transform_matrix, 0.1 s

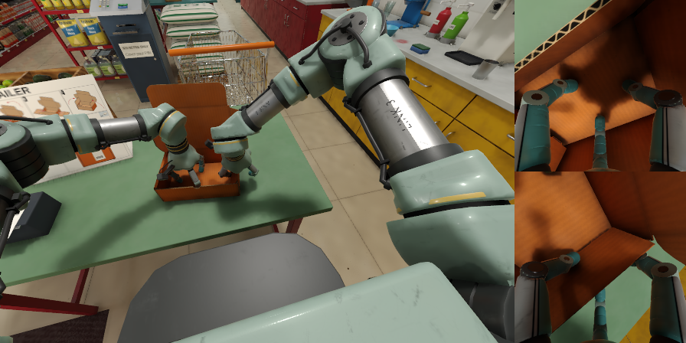R 534 -68 45, 39 -11 -91, 29 -93 23, 70, tips 0 -42 146, 36 24 146, -37 21 146. L 548 98 17, 0 -1 -100, 16 99 -1, 74, tips 0 45 147, 39 -23 146, -39 -23 147. Base. Camera 98 -19 549, 62 -16 -77, -25 -97 0
right matrix: 0.873 0.289 0.394 0.534 0.356 -0.928 -0.108 -0.068 0.334 0.234 -0.913 0.045; gripper: 0.070; thumb: 0.000 -0.042 0.146; index: 0.036 0.024 0.146; middle: -0.037 0.021 0.146
left matrix: -0.987 0.159 0.001 0.548 0.159 0.987 -0.010 0.098 -0.003 -0.010 -1.000 0.017; gripper: 0.074; thumb: 0.000 0.045 0.147; index: 0.039 -0.023 0.146; middle: -0.039 -0.023 0.147
base: 0.000 0.000 0.000

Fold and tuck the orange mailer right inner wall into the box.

right matrix: 0.851 0.319 0.418 0.533 0.407 -0.903 -0.138 -0.074 0.334 0.287 -0.898 0.046; index: 0.038 0.022 0.146
left matrix: -0.988 0.156 0.001 0.548 0.156 0.988 0.000 0.100 -0.001 0.000 -1.000 0.006; gripper: 0.076; thumb: 0.000 0.046 0.147; index: 0.039 -0.024 0.148; middle: -0.040 -0.023 0.147
